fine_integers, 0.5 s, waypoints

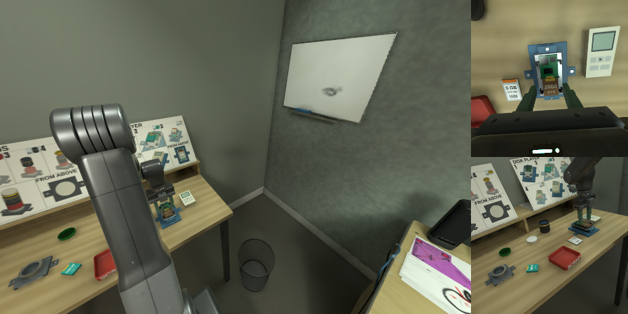R 527 -102 69, 0 0 -100, -2 -100 0, 52. Camera -96 -55 659, 69 -52 -51, -60 -80 0
52717,-10198,6921,-31395,349,21,5195

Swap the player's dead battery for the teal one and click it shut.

52759,-10381,4447,-31428,349,6,5195
